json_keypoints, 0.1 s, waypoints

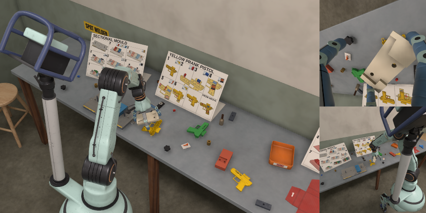R 425 97 154, 3 -25 -97, 76 63 -14, 126, tips 0 -62 149, 67 33 148, -69 33 148. Base. Camera -564 -695 1444, 59 42 -68, 58 -81 0
{"arm": {"points": [420.8, 126.9, 269.9, 369.0, 51.3, 163.6, 480.5, 143.2, 143.9], "thumb": [0.0, -61.7, 148.7], "index": [67.5, 32.5, 148.3], "middle": [-68.5, 33.0, 147.7]}, "base": [0.0, 0.0, 0.000]}

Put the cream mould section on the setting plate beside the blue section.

{"arm": {"points": [421.0, 127.6, 270.9, 375.2, 56.4, 163.4, 475.9, 139.2, 146.0], "index": [52.1, 30.2, 151.5], "middle": [-52.3, 29.9, 151.4]}, "base": [10.7, 20.8, 0.000]}
